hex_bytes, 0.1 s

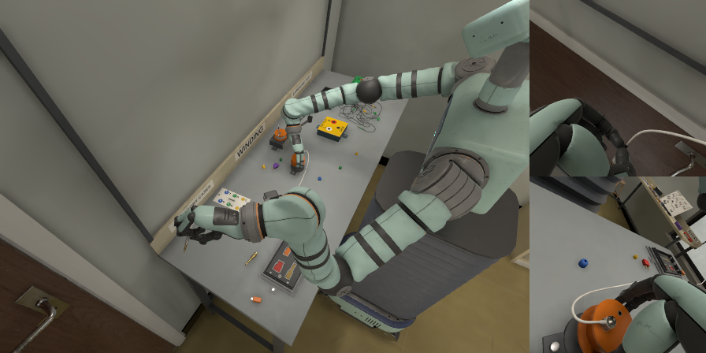R 109 856 798, 0 100 1, 13 1 -99, 66, tips 13 0 104, 18 79 105, 3 78 105. L -153 444 231, -69 71 -13, 72 69 -5, 0, tips 15 -31 91, 16 -45 92, 5 -37 56. Base. Camera 906, -3 77 64, 100 3 0

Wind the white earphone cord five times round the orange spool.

8008008008008008002E1800800800800800800800800800800800800800800800FF1800800800800800800800800800800800800
